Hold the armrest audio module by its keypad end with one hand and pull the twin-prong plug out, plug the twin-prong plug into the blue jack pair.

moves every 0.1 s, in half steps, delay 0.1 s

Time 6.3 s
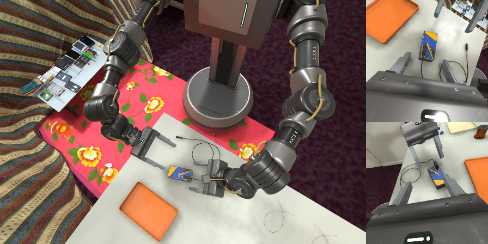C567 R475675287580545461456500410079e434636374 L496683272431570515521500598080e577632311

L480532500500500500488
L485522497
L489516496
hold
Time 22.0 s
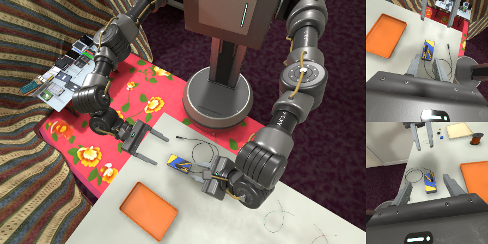C567 R469666290581546462458499409079e426631377 L498663274436571529542500591034e566612315

hold
hold
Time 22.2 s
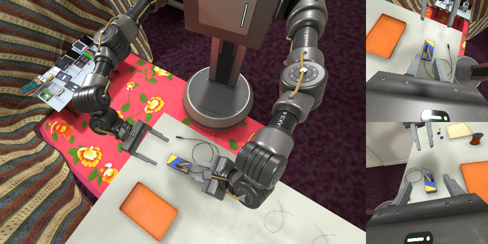C567 R469666290581546462458499409079e426631377 L498663274436571529542500591034e566612315

hold
hold
hold
hold
hold
L496502493
done
